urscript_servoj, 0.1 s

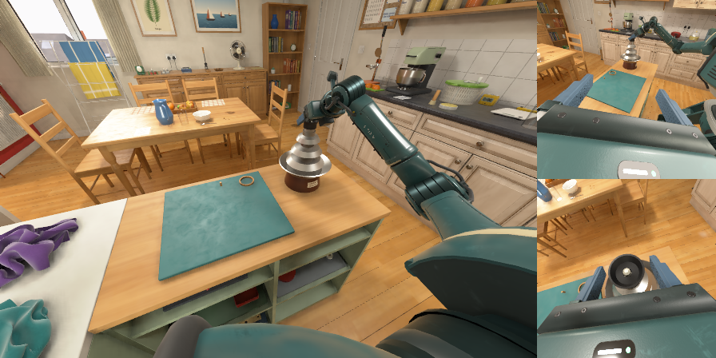R joints 58 50 -28 89 -137 75 22, 646 -408 282, 79 -9 -61, -11 -99 1, 77. L joints 2 56 43 107 -49 88 -53, 362 362 357, 39 -90 -17, -91 -37 -17, 110. Torso joints 372. Base. Head -22 38. Camera 110 -32 512, 73 -29 -62, -37 -93 0
servoj([1.0067, 0.8651, -0.4854, 1.5451, -2.3911, 1.3041, 0.3815]) # right
rq_move(76) # right
servoj([0.0348, 0.9718, 0.7419, 1.8598, -0.8469, 1.5400, -0.9172]) # left
rq_move(0) # left
set_torso([0.372])
set_base([0.000, 0.000, 0.0000])
set_head([-0.3771, 0.6642])

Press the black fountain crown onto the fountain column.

servoj([1.0079, 0.8645, -0.4857, 1.5450, -2.3907, 1.3053, 0.3814]) # right
rq_move(61) # right
set_head([-0.3756, 0.6639])
